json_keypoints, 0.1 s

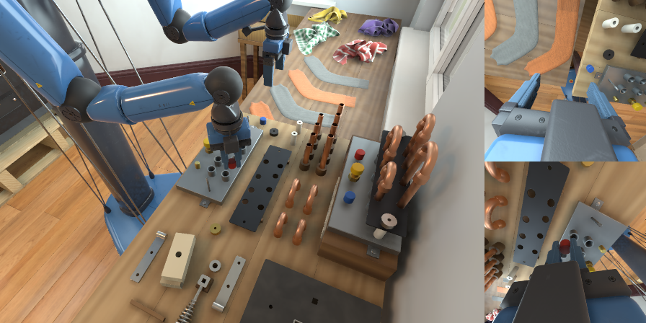R 501 -69 94, 1 -1 -100, -82 -57 0, 21. L 483 287 142, 0 0 -100, 0 -100 0, 94. Base. Camera 736 -473 628, -30 59 -75, 91 42 -3
{"right": {"points": [499.8, -67.8, 214.2, 517.7, -56.7, 94.3, 484.1, -80.3, 94.1]}, "left": {"points": [483.5, 286.8, 261.7, 483.4, 229.8, 141.7, 483.4, 343.8, 141.7]}, "base": [0.0, 0.0, 0.000]}

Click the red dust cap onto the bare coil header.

{"right": {"points": [465.6, -25.2, 215.9, 473.9, -18.7, 96.0, 459.1, -32.2, 95.9]}, "base": [0.1, 0.1, 0.000]}
